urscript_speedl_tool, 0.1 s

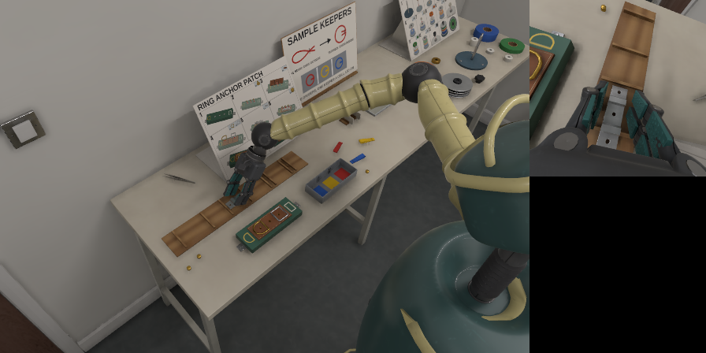R -99 1106 876, -42 82 -38, -67 0 74, 43. Camera 1943, 0 75 66, 100 0 0

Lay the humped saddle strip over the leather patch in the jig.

speedl(in_tool([0.000, 0.001, 0.000, 0.00, 0.00, 0.00]), a=5)
rq_move(157)
